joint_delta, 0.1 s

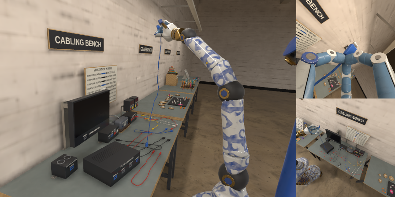R joints 26 5 -10 50 165 -25 -107, 503 -338 831, 73 -65 18, -64 -59 49, 0, tips 0 -9 134, 4 3 132, -8 6 134. Torso joints 529. Base. Camera 210 722 702, 29 -92 -24, -95 -32 6

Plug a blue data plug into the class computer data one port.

R502500500499503500498525t500522479i475486471m528482467 B495533500
